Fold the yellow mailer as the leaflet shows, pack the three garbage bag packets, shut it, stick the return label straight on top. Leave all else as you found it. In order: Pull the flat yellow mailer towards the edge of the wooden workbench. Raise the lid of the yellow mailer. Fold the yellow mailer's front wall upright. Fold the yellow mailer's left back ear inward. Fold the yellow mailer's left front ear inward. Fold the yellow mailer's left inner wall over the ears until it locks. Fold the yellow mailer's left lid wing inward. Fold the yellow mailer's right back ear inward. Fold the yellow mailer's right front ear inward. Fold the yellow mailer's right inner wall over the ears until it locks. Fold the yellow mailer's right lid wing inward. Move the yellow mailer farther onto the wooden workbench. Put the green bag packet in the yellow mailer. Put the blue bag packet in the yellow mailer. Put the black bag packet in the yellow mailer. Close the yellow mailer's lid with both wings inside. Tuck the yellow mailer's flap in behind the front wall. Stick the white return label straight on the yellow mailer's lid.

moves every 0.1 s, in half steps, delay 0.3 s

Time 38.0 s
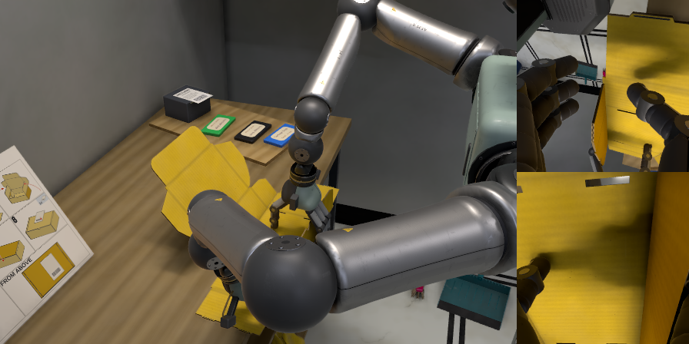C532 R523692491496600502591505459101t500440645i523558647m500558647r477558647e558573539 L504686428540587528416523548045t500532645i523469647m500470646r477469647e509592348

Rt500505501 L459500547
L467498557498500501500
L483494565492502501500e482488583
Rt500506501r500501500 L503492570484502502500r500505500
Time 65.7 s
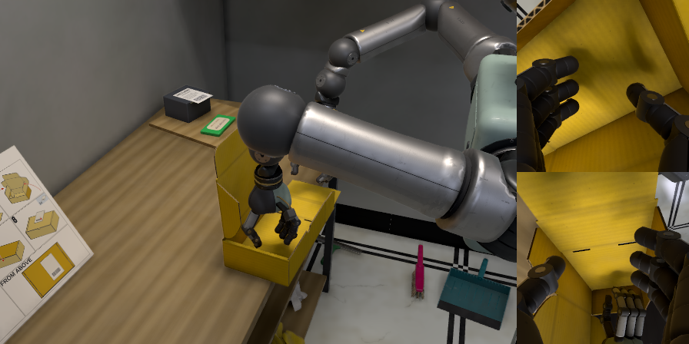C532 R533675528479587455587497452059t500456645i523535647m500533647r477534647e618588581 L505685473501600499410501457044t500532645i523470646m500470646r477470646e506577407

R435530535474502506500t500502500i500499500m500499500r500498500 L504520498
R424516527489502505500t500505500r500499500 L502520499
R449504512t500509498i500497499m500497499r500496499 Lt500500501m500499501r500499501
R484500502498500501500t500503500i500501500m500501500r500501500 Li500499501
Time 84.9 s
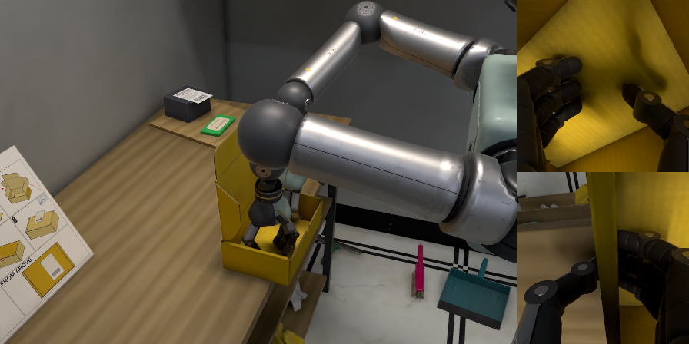C532 R520690511503600506462507408005t500497642i523519644m500519645r477519645e564585553 L504690473500600501410501457037t500527644i523473646m500473646r477473646e505582409

Rt500497499i500508501m500508501r500508501
Rt500485501i500515502m500515502r500515502
Rt500474502i500523503m500523503r500522503
Rt500475502i500527503m500527503r500526503
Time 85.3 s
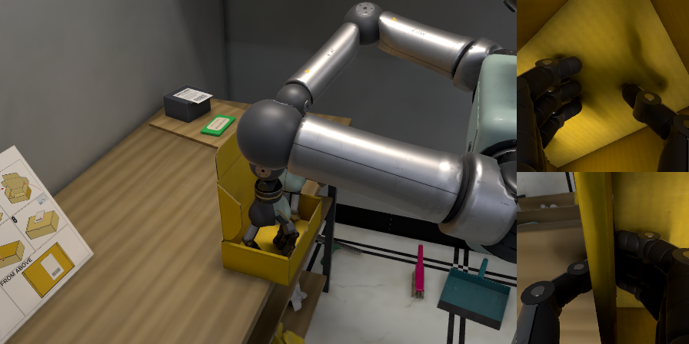C532 R520691511503600506462507408007t500494642i523519644m500519644r477519644e564585552 L504690473500600501410501457037t500527644i523473646m500472646r477473646e505581409

Rt500485501i500526502m500526502r500526502
Ri500523501m500522501r500522501
Ri500518501m500518501r500518501
hold
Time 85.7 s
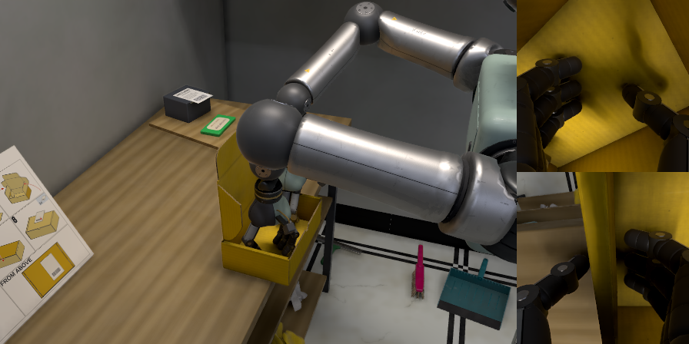C532 R520690511502600506462507408038t500474644i523530645m500530645r477530645e564585552 L504690473500600501410501457037t500527644i523473646m500472646r477473646e505581409

Ri500510501m500510501r500509501
Ri500507501m500507501r500507501
R501500491i500505501m500504501r500504501
R499474487506498498500i500503501m500502501r500502501
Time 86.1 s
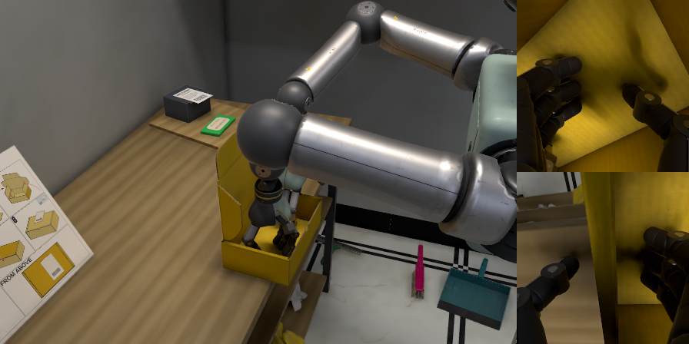C532 R520690511502600505462505408059t500468644i523545646m500545646r477545646e565585553 L504690473500600501410501457037t500527644i523473646m500472646r477473646e505581409

R495446489507498497500t500500501i500496501m500496501r500497501e489454472
R495428493507500497500i500489500m500490500r500490500e496428469
R497428499507500497500i500488499m500488499r500488499e499436472
R498430501507500497500i500490499m500490499r500490499e503438471
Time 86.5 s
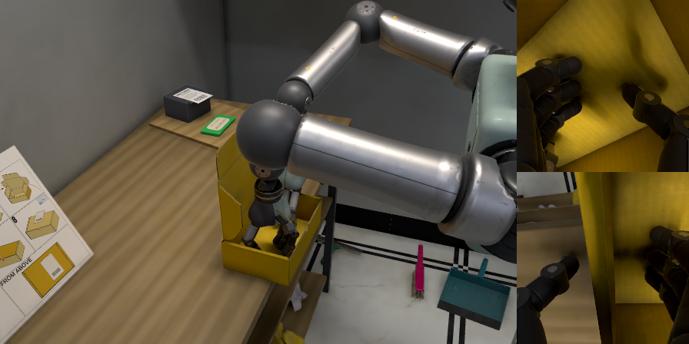C532 R520688510502600506463506407064t500468644i523550647m500549647r477549647e564584552 L504690473501600501410501457037t500527644i523472646m500472646r477472646e505581409

R501444513506500498500i500493500m500493500r500493500e509444479
R511468532504500498500i500495500e519468503
R514488535501500497500i500496500m500496500r500496500
R508498520i500497500m500497500r500497500
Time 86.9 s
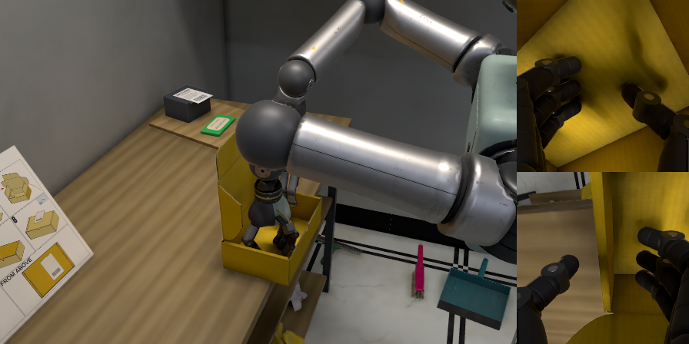C532 R519672510504599511463512408052t500468645i523538647m500538647r477538647e565569547 L504690473501600501410501457037t500527644i523472646m500472646r477472646e505581409

Ri500497500m500497500r500497500
Rm500497500r500497500
Ri500498500
R502508499
